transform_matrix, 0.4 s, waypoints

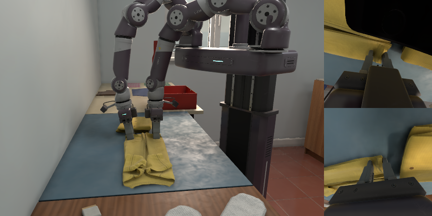R 326 -233 17, -15 11 -98, -55 -83 -1, 29. L 231 -181 15, 3 5 -100, -48 -87 -6, 29. Base. Camera 832 660 403, -58 -77 -25, -80 60 1
right matrix: 0.821 -0.551 -0.148 0.326 -0.541 -0.834 0.110 -0.233 -0.184 -0.010 -0.983 0.017; gripper: 0.029
left matrix: 0.876 -0.481 0.027 0.231 -0.482 -0.875 0.055 -0.181 -0.003 -0.061 -0.998 0.015; gripper: 0.029
base: 0.000 0.000 0.000

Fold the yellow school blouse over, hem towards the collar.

right matrix: 0.820 -0.551 -0.157 0.329 -0.541 -0.835 0.105 -0.228 -0.189 -0.001 -0.982 0.014; gripper: 0.015
left matrix: 0.875 -0.483 0.022 0.235 -0.483 -0.874 0.043 -0.176 -0.001 -0.048 -0.999 0.011; gripper: 0.016
